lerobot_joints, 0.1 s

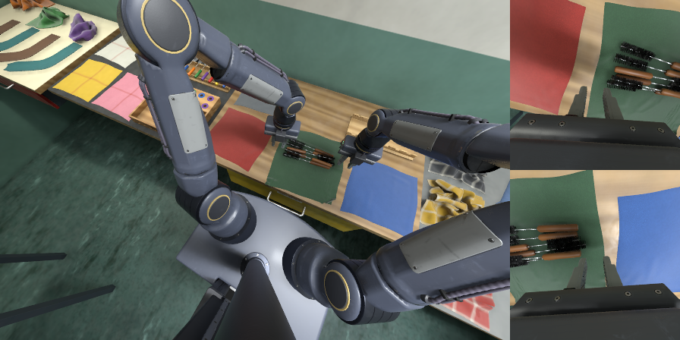R joints -26 32 -12 107 -17 49 21, 429 -118 892, 0 0 -100, 11 -99 0, 27. L joints -6 25 13 117 -33 51 58, 383 131 894, -1 0 -100, 28 -96 0, 27. Torso joints 474. Base. Head 30 66. Camera 24 30 1464, 35 20 -92, 50 -87 0
{"right_j1.pos": -25.7, "right_j2.pos": 31.6, "right_j3.pos": -11.8, "right_j4.pos": 106.8, "right_j5.pos": -17.5, "right_j6.pos": 49.1, "right_j7.pos": 21.2, "right_grip.pos": 25, "left_j1.pos": -6.0, "left_j2.pos": 25.4, "left_j3.pos": 13.3, "left_j4.pos": 116.5, "left_j5.pos": -32.7, "left_j6.pos": 50.7, "left_j7.pos": 58.2, "left_grip.pos": 24, "t1.pos": 473.6, "forward.pos": 0.0, "left.pos": 0.0, "turn_left.pos": 0.0, "pan.pos": 29.7, "tilt.pos": 66.1}

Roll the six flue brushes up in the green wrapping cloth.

{"right_j1.pos": -22.7, "right_j2.pos": 34.6, "right_j3.pos": -9.0, "right_j4.pos": 101.0, "right_j5.pos": -18.2, "right_j6.pos": 51.2, "right_j7.pos": 11.8, "right_grip.pos": 25, "left_j1.pos": -3.5, "left_j2.pos": 27.8, "left_j3.pos": 14.6, "left_j4.pos": 111.5, "left_j5.pos": -33.6, "left_j6.pos": 52.9, "left_j7.pos": 47.2, "left_grip.pos": 24, "t1.pos": 473.6, "forward.pos": 0.0, "left.pos": 0.0, "turn_left.pos": 0.0, "pan.pos": 29.7, "tilt.pos": 66.1}
